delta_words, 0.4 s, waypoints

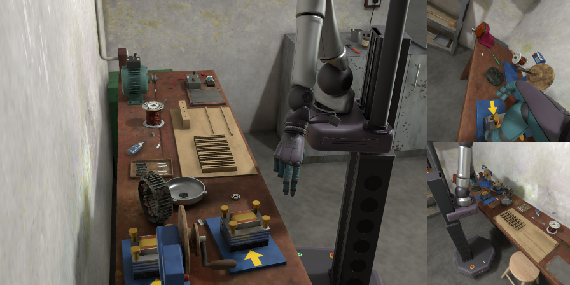R 233 774 1249, -1 100 0, -30 -1 -95, 73, tips 15 2 124, 24 91 125, 6 90 126, -9 40 66, -21 39 60. Base. Camera 994, 1 46 89, 100 -2 0

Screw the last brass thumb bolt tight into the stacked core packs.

done
